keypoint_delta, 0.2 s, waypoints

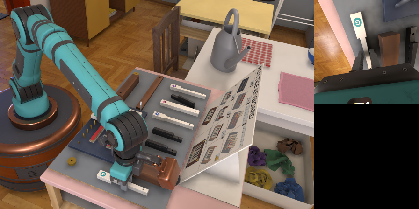R -38 705 464, 0 100 0, 36 0 93, 20. Camera 731, 5 64 76, 100 -8 0

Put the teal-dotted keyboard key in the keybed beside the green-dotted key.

R500501500506499519492499481
